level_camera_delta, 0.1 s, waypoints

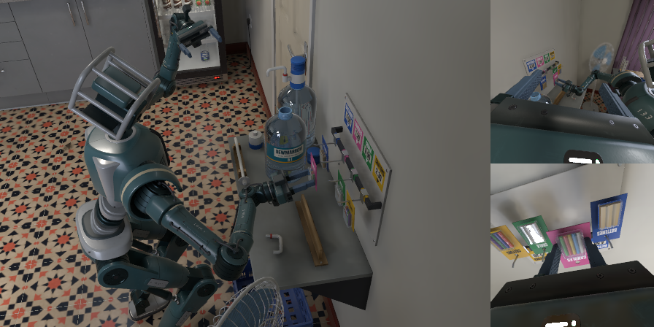R 157 1051 1151, 96 -26 13, -14 -1 99, 45. L -182 745 1514, 48 7 -88, -86 22 -45, 110. Base. Camera 1264, -3 65 76, 100 5 0

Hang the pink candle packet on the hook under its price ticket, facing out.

R501497499500500499498 L500500500 B500500500
